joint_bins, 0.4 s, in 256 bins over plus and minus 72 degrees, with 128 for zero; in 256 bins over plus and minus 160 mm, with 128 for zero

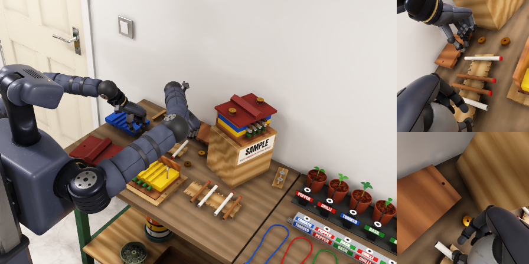R joints 102 13 -113 58 89 -91 119, 666 -155 69, -4 20 -98, 22 -95 -20, 3, tips 16 33 123, 16 58 124, 6 44 73, -10 41 65, -21 40 59. L joints 87 31 -83 104 67 -65 41, 544 11 92, -1 -2 -100, -81 59 0, 2, tips 16 -34 123, 16 -58 124, 6 -44 73, -10 -40 65, -21 -39 58. Torso joints 618. Base. Camera -501 -908 1153, 68 41 -61, 56 -83 7

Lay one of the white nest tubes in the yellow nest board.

121 119 129 109 129 126 128 24 127 116 132 126 140 132 128 128 131 128 128 130 128 128 130 128 128 128 124 132 131 115 24 127 138 131 126 116 131 128 128 131 128 128 130 128 128 130 128 128 128 128
